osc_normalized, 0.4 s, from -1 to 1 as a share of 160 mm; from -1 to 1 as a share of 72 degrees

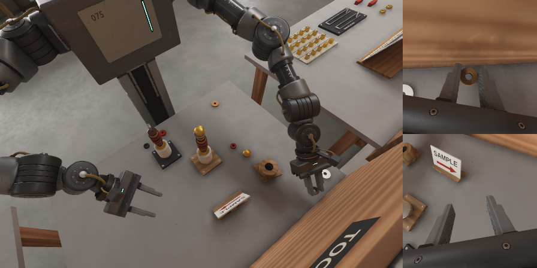R 580 -222 190, 53 47 -71, 66 -75 0, 47. L 825 227 74, 68 -18 -71, -25 -97 0, 26. Base. Camera 788 -123 756, -48 22 -85, 57 81 -11

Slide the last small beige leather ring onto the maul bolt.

[0.002, -0.001, 0.210, 0.000, 0.000, 0.000, 0.14, 0.002, -0.002, 0.208, 0.000, 0.000, 0.000, 1.00, 0.000, 0.000, 0.000]
